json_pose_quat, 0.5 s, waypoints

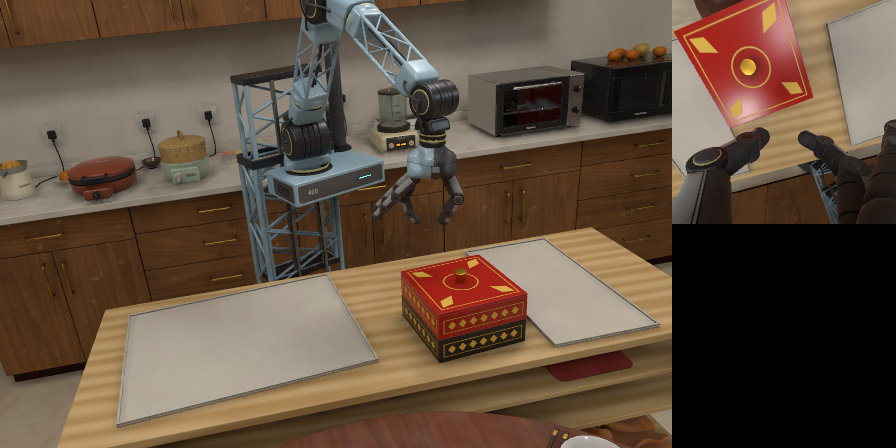R 723 -45 254, -3 -5 -100, -64 -77 6, 38, tips 0 -32 176, 30 125 157, 0 29 178, -30 124 157. Base. Camera 1674 -870 782, -79 47 -39, 54 84 -9
{"arm": {"position": [0.723, -0.045, 0.254], "rotation": [0.027, 0.940, -0.341, -0.006], "gripper": 0.038, "thumb": [0.000, -0.032, 0.176], "index": [0.030, 0.125, 0.157], "middle": [0.000, 0.029, 0.178], "ring": [-0.030, 0.124, 0.157]}, "base": [0.000, 0.000, 0.000]}

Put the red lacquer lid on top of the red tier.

{"arm": {"position": [0.687, -0.042, 0.263], "rotation": [0.028, 0.939, -0.341, -0.011], "gripper": 0.037, "middle": [0.000, 0.030, 0.178]}}
